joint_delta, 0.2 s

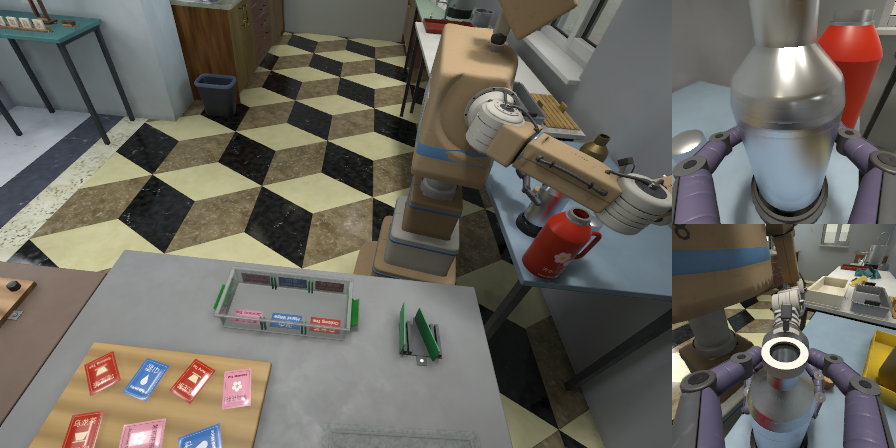R joints 83 32 -89 77 -61 66 114, 330 -79 1009, -56 79 -26, 81 58 0, 39, tips 0 -27 146, 0 28 147. L joints 8 20 -59 120 0 -32 107, 327 -68 899, 55 -79 -27, -82 -57 1, 79, tips 0 52 146, 0 -43 147. Torso joints 482. Base. Camera -163 -1023 1552, -13 70 -71, 97 25 6

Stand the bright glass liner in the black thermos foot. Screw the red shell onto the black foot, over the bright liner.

R498499497498501499498485t500509497i500487497 L500500500501500500501485t500469496i500542488 B500500500
